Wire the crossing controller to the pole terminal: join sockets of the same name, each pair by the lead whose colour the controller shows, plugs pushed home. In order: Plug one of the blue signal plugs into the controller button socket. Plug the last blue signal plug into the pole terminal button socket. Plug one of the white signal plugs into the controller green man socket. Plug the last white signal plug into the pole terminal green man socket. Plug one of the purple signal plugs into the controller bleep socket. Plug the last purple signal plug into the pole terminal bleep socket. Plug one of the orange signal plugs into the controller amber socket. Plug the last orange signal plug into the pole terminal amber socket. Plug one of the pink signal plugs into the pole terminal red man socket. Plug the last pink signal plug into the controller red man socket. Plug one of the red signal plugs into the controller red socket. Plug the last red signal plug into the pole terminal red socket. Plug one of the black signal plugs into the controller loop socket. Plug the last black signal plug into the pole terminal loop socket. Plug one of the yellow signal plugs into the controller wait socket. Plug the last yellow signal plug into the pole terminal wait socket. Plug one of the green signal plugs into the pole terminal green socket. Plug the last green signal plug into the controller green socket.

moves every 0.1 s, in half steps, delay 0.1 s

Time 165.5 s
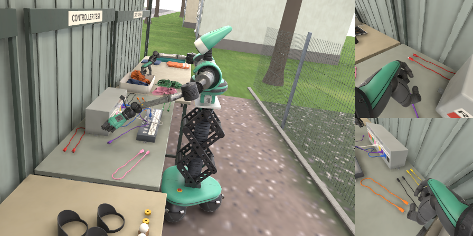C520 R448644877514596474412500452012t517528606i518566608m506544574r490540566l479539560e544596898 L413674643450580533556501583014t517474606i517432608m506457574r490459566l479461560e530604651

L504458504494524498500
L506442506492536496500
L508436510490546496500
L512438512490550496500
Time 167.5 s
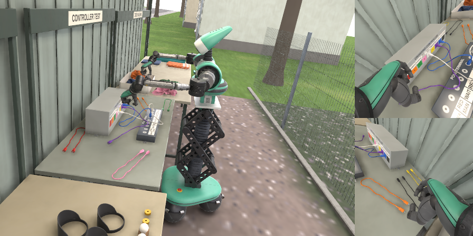C520 R448644877514596474412500452012t517528606i518566608m506544574r490540566l479539560e544597898 L444644671515596525586500448014t517474606i517432608m506457574r490459566l479461560e539595646

hold
hold
hold
B500501500
B500506500
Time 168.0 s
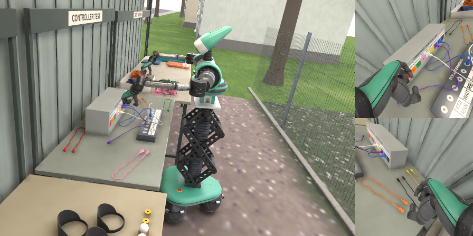C520 R447644877514596474412500452012t517528606i518566608m506544574r490540566l479539560e544597898 L444644671515595525586500448014t517474606i517432608m506457574r490459566l479461560e539595646

B500513500
B501521500
B501528500
B502536500
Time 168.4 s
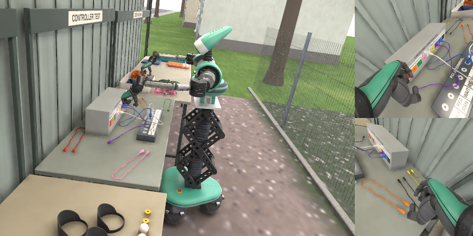C520 R447645873514596474412500452012t517528606i518566608m506544574r490540566l479539560e544597893 L444644667515596525586500448014t517474606i517432608m506457574r490459566l479461560e539595641

B502542500
B502547500
B501551500
L502500498 B502556499
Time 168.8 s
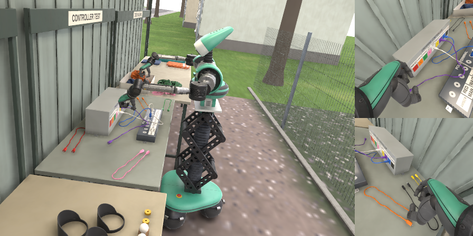C520 R446645853514596474412500452012t517528606i518566608m506544574r490540566l479539560e542597871 L442644647515596525586500448014t517474606i517432608m506457574r490459566l479461560e538595619

B502559499
B502562500
B502563500
B503564500
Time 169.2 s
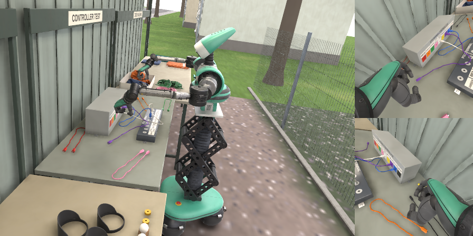C520 R445644828514596474412500452012t517528606i518566608m506544574r490540566l479539560e541597845 L441644622515595525586500448014t517474606i517432608m506457574r490459566l479461560e536595594

B503563500
B502562500
B502559500
B502556500
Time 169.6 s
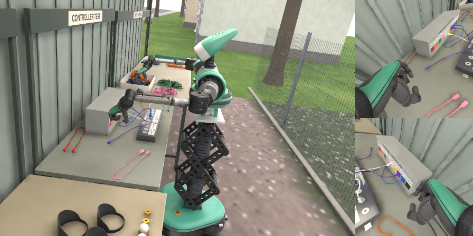C520 R443644804514596474412500452012t517528606i518566608m506544574r490540566l479539560e540597826 L439644599515595526586500448014t517474606i517432608m506457574r490459566l479461560e535595574

B502553500
B502548499
B502542500
B501536500
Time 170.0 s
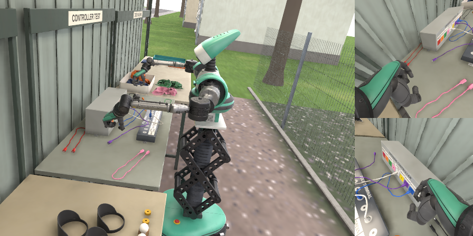C520 R442644780514596475412500452012t517528606i518566608m506544574r490540566l479539560e538597799 L438644574515595526585500448014t517474606i517432608m506457574r490459566l479461560e533595548

B501530500
B501523500
B501515500
B500507500
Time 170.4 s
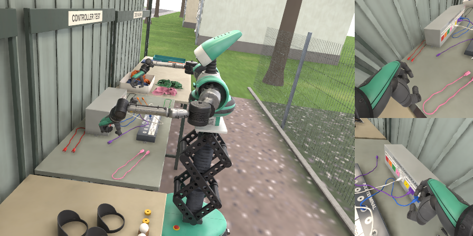C520 R441644769514596475412500452012t517528606i518566608m506544574r490540566l479539560e537597790 L437644564515595526586500448014t517474606i517432608m506457574r490459566l479461560e533595539

hold
hold
hold
hold
